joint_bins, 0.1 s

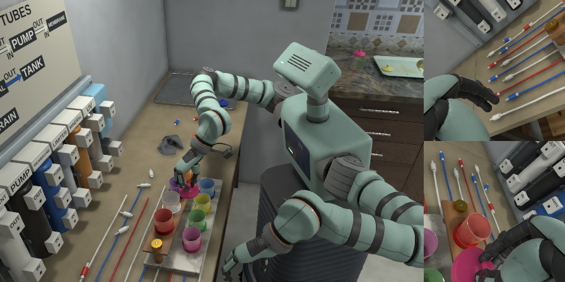R joints 119 32 -75 94 105 -98 108, 507 88 1047, -2 1 -100, 98 21 -2, 5, tips 13 28 104, 20 46 105, 6 46 105. L joints 121 120 -92 123 116 -77 50, 438 400 1062, 0 0 -100, -100 4 0, 64, tips 13 -1 105, 20 -77 105, 5 -78 105. Torso joints 179. Base. Camera 616 799 1727, -20 -78 -59, -97 24 0

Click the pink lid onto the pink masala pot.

127 114 127 112 123 132 123 0 128 128 128 128 128 128 128 128 128 128 128 128 128 128 128 128 204 128 128 128 128 128 128 128 128 128 128 128 128 128
